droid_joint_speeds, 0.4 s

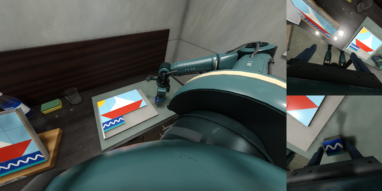R joints 51 94 -72 121 -99 70 -7, 308 -425 41, 1 -1 -100, 58 -81 1, 73. L joints 122 27 -94 82 -63 105 -122, 462 122 375, 0 0 -100, 1 -100 0, 110. Torso joints 441. Base. Head -45 46. Camera 87 -57 500, 49 -49 -72, -70 -71 0

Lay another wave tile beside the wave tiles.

[0.00, 0.00, 0.00, 0.01, 0.00, 0.00, 0.01, 0.60, 0.00, 0.00, 0.00, 0.00, 0.00, 0.00, 0.00, 0.00, 0.000, 0.000, 0.000, 0.000, 0.00, 0.00]
